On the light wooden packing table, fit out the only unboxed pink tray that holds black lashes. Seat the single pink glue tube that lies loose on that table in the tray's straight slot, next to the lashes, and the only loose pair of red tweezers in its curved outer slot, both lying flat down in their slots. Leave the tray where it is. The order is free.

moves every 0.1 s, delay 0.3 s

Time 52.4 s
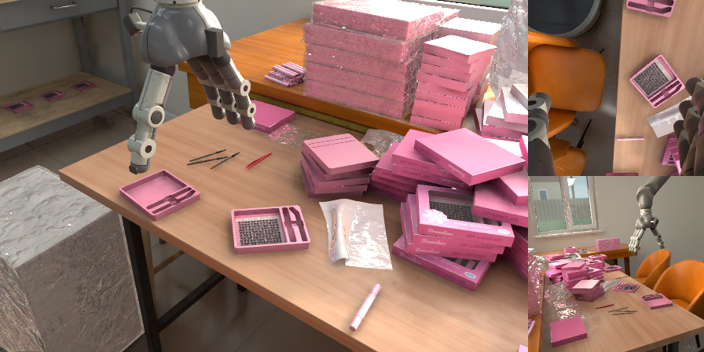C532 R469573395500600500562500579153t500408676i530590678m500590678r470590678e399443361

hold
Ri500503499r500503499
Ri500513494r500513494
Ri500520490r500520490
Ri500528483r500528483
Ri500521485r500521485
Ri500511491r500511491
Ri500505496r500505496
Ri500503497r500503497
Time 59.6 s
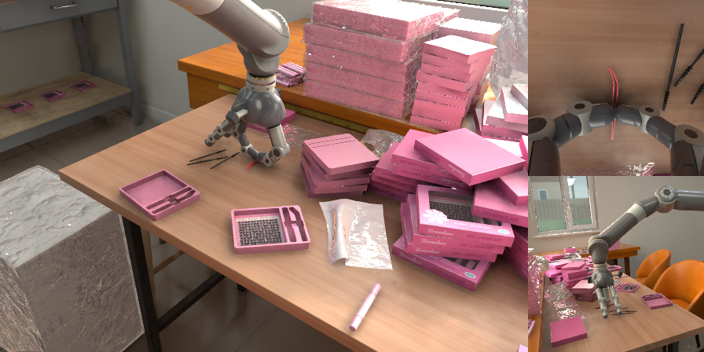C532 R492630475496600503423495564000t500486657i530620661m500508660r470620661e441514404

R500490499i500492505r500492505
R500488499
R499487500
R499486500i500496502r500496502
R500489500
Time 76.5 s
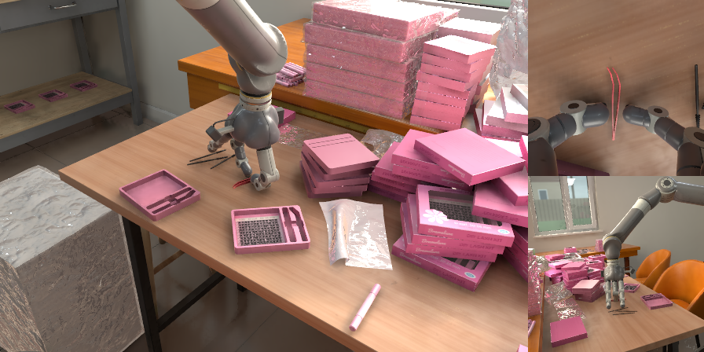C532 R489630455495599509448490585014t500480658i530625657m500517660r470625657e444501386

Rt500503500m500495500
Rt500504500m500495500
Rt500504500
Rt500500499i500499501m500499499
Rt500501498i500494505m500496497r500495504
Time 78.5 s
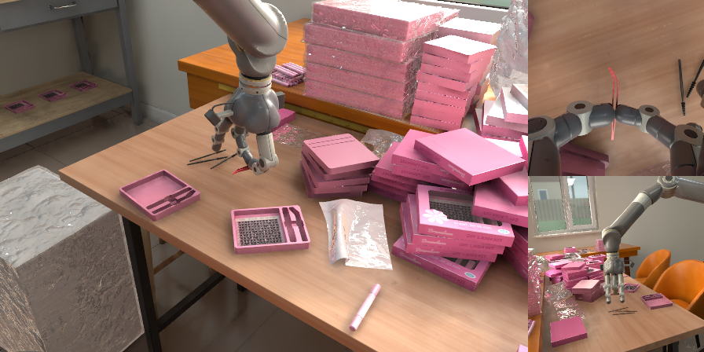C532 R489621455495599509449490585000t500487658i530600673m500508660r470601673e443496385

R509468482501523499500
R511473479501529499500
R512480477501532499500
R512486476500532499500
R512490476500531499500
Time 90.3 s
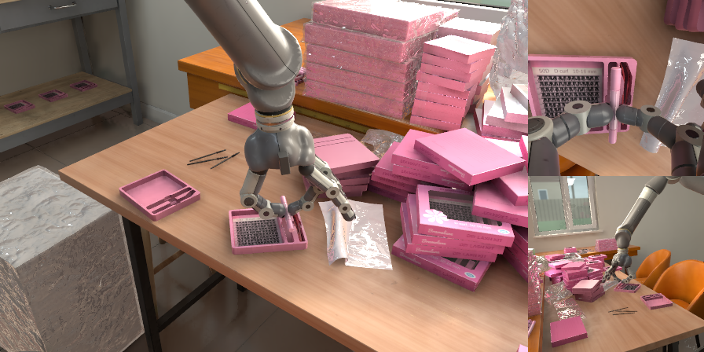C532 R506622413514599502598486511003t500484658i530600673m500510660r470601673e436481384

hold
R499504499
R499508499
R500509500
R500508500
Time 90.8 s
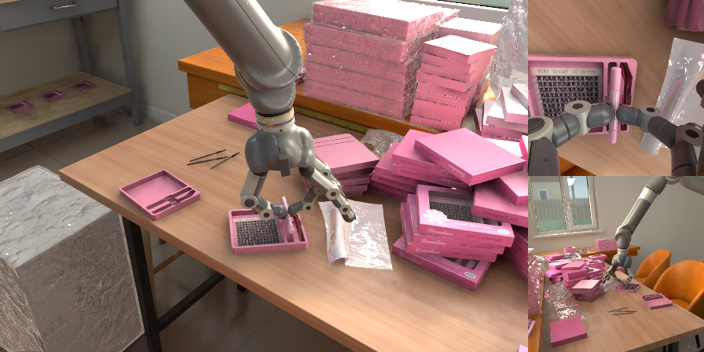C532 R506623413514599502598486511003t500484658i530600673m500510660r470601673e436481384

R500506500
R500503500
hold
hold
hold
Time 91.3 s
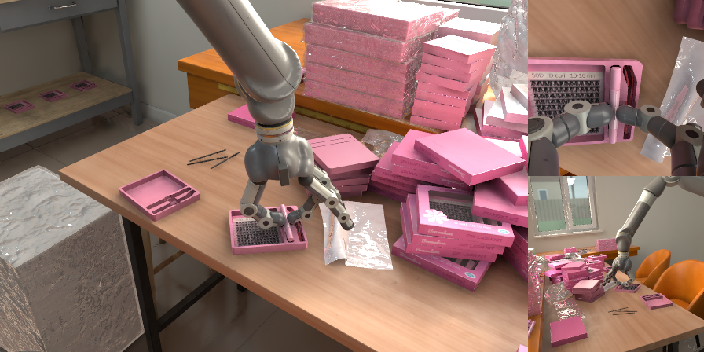C532 R506627413514599502598486511003t500484658i530600673m500510660r470601673e437483384

Rt500503498i500502499r500501499
Rt500500499i500511494m500500499r500511494
Rt500497500i500516490m500506500r500519488
Rt500496500i500519487m500508500r500518487
Rt500496500i500514490r500511491
Ri500509493r500507494
Rt500498500
Rt500499500
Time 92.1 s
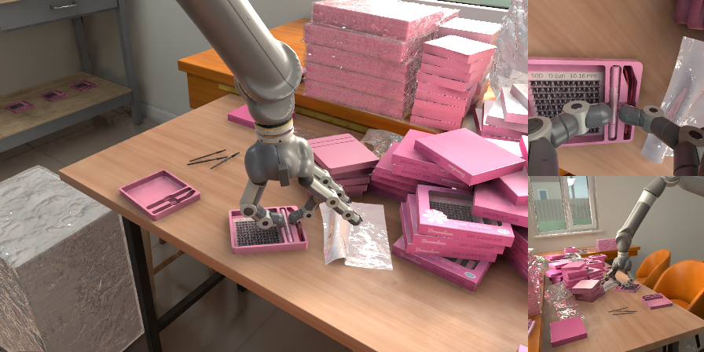C532 R506627413514599502598486511009t500482658i530616664m500514660r470618663e437484384

hold
hold
R500491499t500496501m500504500
R500482499t500488501m500512500
R498472499t500485502m500514500e491482492
R494467499t500488501e488477491
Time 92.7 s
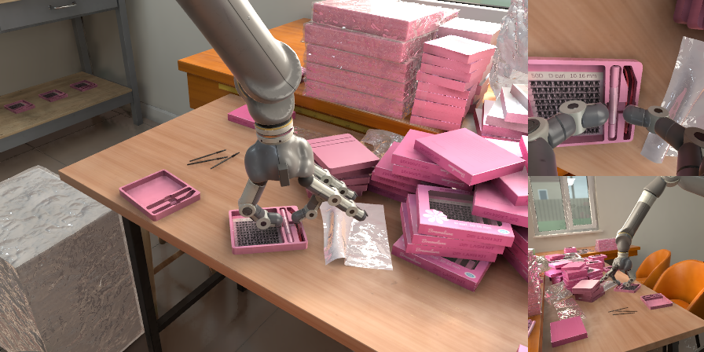C532 R506626413514599502598486511016t500479658i530624657m500519660r470625657e437483384

R488461497
R482459495
R477466493t500499500
R476477492t500500499
R480487494
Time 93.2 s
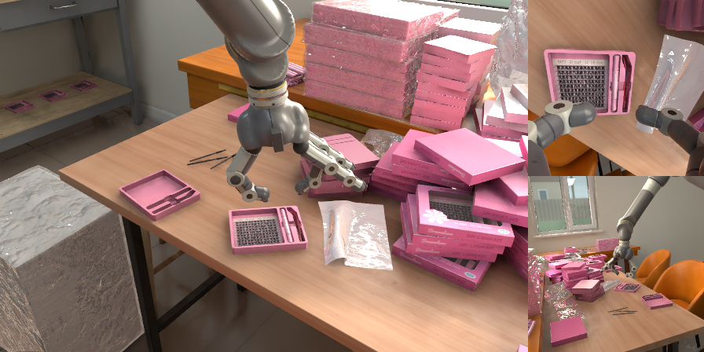C532 R501607411514599502598485511044t500465659i530624657m500532660r470625657e428468380

R485493496
R492497498
hold
hold
hold
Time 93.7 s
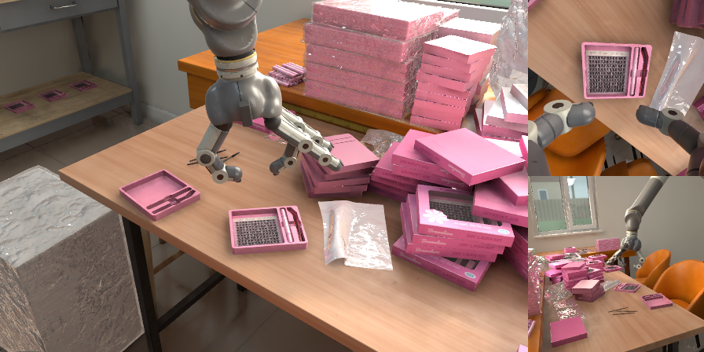C532 R492599409514599502598486511044t500465658i530624657m500533660r470625657e421460377

hold
hold
hold
R499500500
hold
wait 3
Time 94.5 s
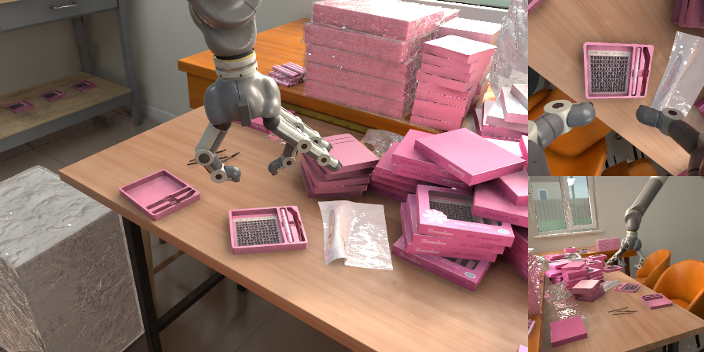C532 R491599409514599502598486511044t500465658i530624657m500533660r470625657e421459377

hold
hold
hold
hold
hold
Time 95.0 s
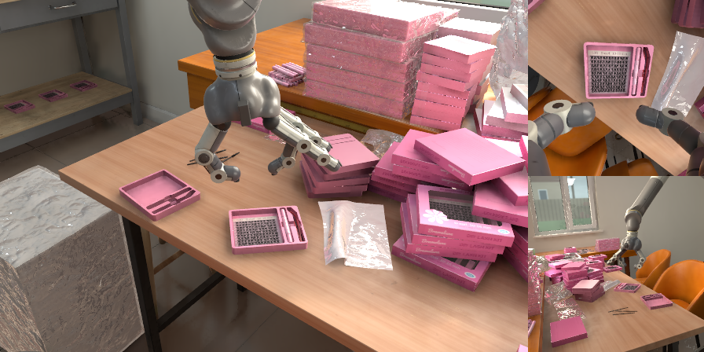C532 R491599409514599502598486511044t500465658i530624657m500533660r470625657e420459377

done
